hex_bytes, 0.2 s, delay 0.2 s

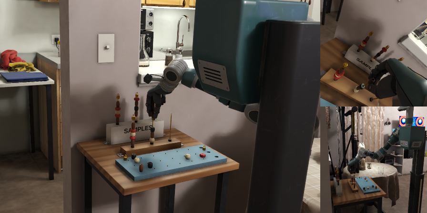R -3 424 1433, -2 100 5, -50 -5 86, 4, tips 15 37 124, 24 60 126, 6 53 124, -10 42 59, -22 41 54. Base. Camera 574, 1 26 96, 100 -5 0

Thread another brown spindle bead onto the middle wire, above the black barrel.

8007F78AD800800800FFF800800800800800800800800800800800800800800800800800800
